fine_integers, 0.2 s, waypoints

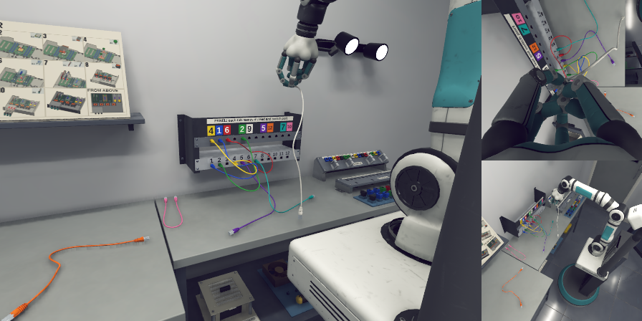R 571 -59 1326, 40 -5 -91, -21 97 -15, 6, tips 0 -8 142, -14 5 115, 6 8 138, -8 13 140, 20 8 90. Base. Camera -144 447 1308, 87 -40 -27, -41 -91 2
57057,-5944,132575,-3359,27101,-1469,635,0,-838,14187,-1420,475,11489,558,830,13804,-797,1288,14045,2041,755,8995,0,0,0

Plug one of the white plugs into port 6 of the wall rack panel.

56976,-5354,132404,-3437,27131,-1428,0,0,899,12800,-1901,624,10637,-50,-235,12892,-444,-58,13240,1981,683,9333,12,-2,-1
